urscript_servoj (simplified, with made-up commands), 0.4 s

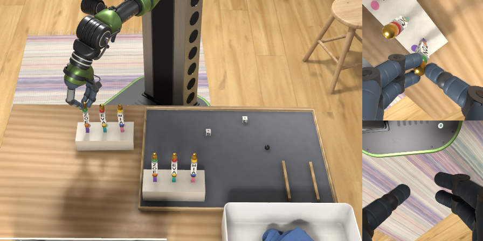R joints -20 -12 37 14 -63 10, 73 -199 641, 0 -1 -100, 100 0 0, 27, tips 0 -23 145, 12 22 147, -12 22 147. L joints 8 17 79 10 -57 165, 636 280 993, 0 0 -100, 100 -9 0, 3, tips 0 11 145, 12 -9 146, -12 -9 147. Torso joints 819. Base. Camera 1330 1181 2102, -54 -42 -73, -63 78 2
right: servoj([-0.3576, -0.2099, 0.6385, 0.2466, -1.1058, 0.1669])
right: rq_move(200)
right: set_thumb([0.000, -0.023, 0.145])
right: set_index([0.012, 0.022, 0.147])
right: set_middle([-0.012, 0.022, 0.147])
left: servoj([0.1341, 0.2931, 1.3874, 0.1673, -1.0026, 2.8799])
left: rq_move(250)
left: set_thumb([0.000, 0.011, 0.145])
left: set_index([0.012, -0.009, 0.146])
left: set_middle([-0.012, -0.009, 0.147])
set_torso([0.819])
set_base([0.000, 0.000, 0.0000])

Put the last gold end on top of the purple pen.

right: set_thumb([0.000, -0.023, 0.146])
right: set_index([0.012, 0.021, 0.147])
right: set_middle([-0.012, 0.021, 0.147])
left: servoj([0.1342, 0.2958, 1.3677, 0.1691, -0.9856, 2.8763])
left: rq_move(255)
left: set_thumb([0.000, 0.003, 0.142])
left: set_index([0.012, -0.005, 0.145])
left: set_middle([-0.012, -0.001, 0.143])
set_base([0.000, 0.000, 0.0001])
